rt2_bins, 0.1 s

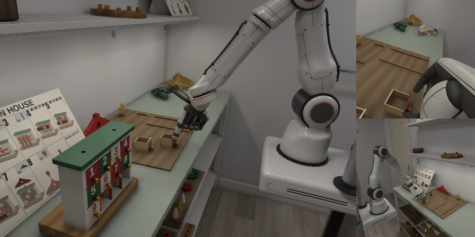R 531 -44 937, 37 0 -93, 1 -100 0, 33, tips 21 28 176, 22 104 178, 9 61 105, -14 57 94, -30 55 85. Base. Camera 232 948 1427, 27 -88 -38, -94 -32 7

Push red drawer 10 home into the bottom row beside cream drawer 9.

0 131 128 125 128 128 128 192 128 128 128 128 128 128 128 128 128 128 128 128 128 128 128 128 128 128
